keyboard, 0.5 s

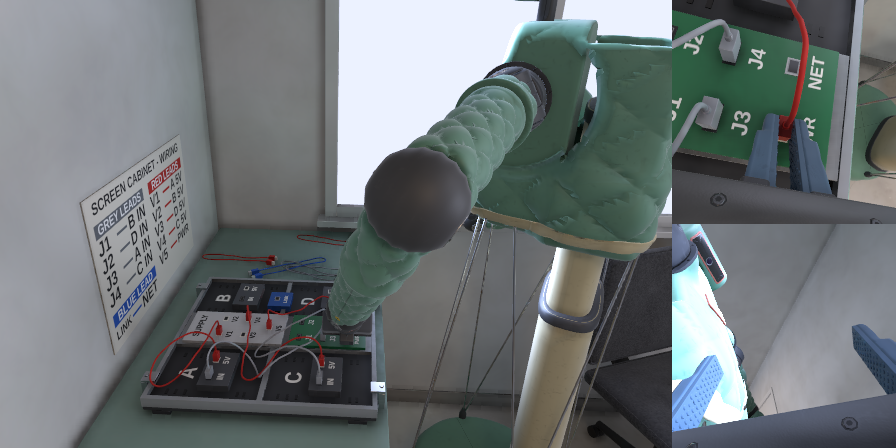R 398 486 1448, -40 -86 -32, -78 14 60, 110. L 35 731 964, 3 77 63, 100 0 -5, 11. Base. Camera 1664, 0 41 91, 100 -1 0

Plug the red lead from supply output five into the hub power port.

L> z14
